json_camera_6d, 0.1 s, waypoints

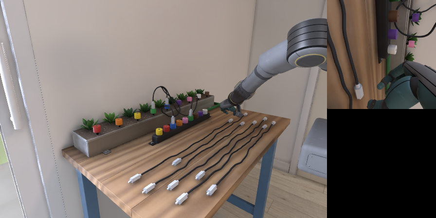R 322 20 940, 51 53 68, -73 -16 67, 13, tips 13 21 104, 13 58 105, 5 36 62. Base. Camera 354, -1 -95 -30
{"arm": {"position": [0.322, 0.020, 0.940], "rotation": [-0.465, 0.833, -0.301, -0.725, -0.163, 0.669], "gripper": 0.013, "thumb": [0.013, 0.021, 0.104], "index": [0.013, 0.058, 0.105], "middle": [0.005, 0.036, 0.062]}, "base": [0.000, 0.000, 0.000]}

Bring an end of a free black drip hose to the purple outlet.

{"arm": {"position": [0.324, 0.032, 0.946], "rotation": [-0.458, 0.838, -0.297, -0.730, -0.164, 0.664], "gripper": 0.014, "thumb": [0.013, 0.021, 0.104], "index": [0.013, 0.057, 0.105], "middle": [0.005, 0.036, 0.062]}, "base": [0.000, 0.000, 0.000]}
